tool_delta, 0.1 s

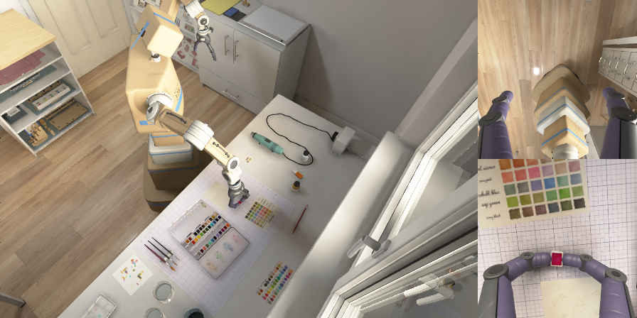R 39 1404 656, 18 96 -19, -71 0 -71, 13, tips 0 -16 130, 0 14 130. L -177 1230 1565, 0 100 0, 84 0 -54, 126, tips 0 75 146, 0 -74 147. Base. Camera 1406, 2 84 55, 100 -2 0

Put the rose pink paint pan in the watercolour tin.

R503501489500500500497t500501500i500498499 L500500500 B500500500
